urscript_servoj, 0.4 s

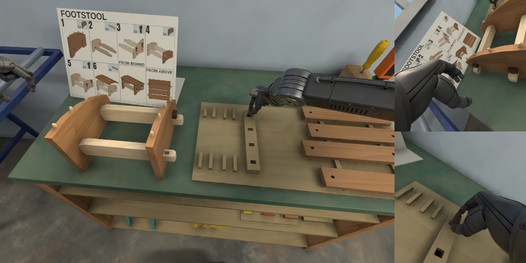R joints 93 55 -107 106 52 -50 82, 593 -213 819, 4 23 -97, 98 -18 0, 11, tips 13 22 104, 14 53 106, 6 37 56, -8 34 51, -18 33 45. L joints 103 73 -95 78 116 -69 -43, 560 417 950, 0 0 -100, -71 71 0, 42, tips 12 -12 104, 20 -67 105, 6 -67 105, -8 -34 55, -18 -33 50. Torso joints 609. Base. Head -4 51. Camera 153 -5 1273, 62 -4 -79, -6 -100 0
servoj([1.6174, 0.9676, -1.8637, 1.8484, 0.9090, -0.8736, 1.4391]) # right
rq_move(222) # right
set_thumb([0.013, 0.022, 0.104]) # right
set_index([0.014, 0.053, 0.106]) # right
set_middle([0.006, 0.037, 0.056]) # right
set_ring([-0.008, 0.034, 0.051]) # right
set_little([-0.018, 0.033, 0.045]) # right
servoj([1.7907, 1.2656, -1.6521, 1.3628, 2.0315, -1.1985, -0.7458]) # left
rq_move(121) # left
set_thumb([0.012, -0.012, 0.104]) # left
set_index([0.020, -0.067, 0.105]) # left
set_middle([0.006, -0.067, 0.105]) # left
set_ring([-0.008, -0.034, 0.055]) # left
set_little([-0.018, -0.033, 0.050]) # left
set_torso([0.609])
set_base([0.000, 0.000, 0.0000])
set_head([-0.0632, 0.8831])

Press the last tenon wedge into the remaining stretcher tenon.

servoj([1.7449, 0.9800, -1.8484, 1.8995, 1.0387, -0.9640, 1.3901]) # right
rq_move(255) # right
set_thumb([0.014, 0.038, 0.100]) # right
set_index([0.015, 0.036, 0.100]) # right
set_middle([0.006, 0.037, 0.054]) # right
set_ring([-0.008, 0.035, 0.048]) # right
set_little([-0.018, 0.034, 0.044]) # right
servoj([1.8053, 1.2643, -1.6690, 1.3614, 2.0368, -1.1969, -0.7473]) # left
rq_move(120) # left
set_thumb([0.012, -0.011, 0.104]) # left
set_little([-0.017, -0.033, 0.049]) # left
set_torso([0.608])
set_base([0.000, 0.000, 0.0001])
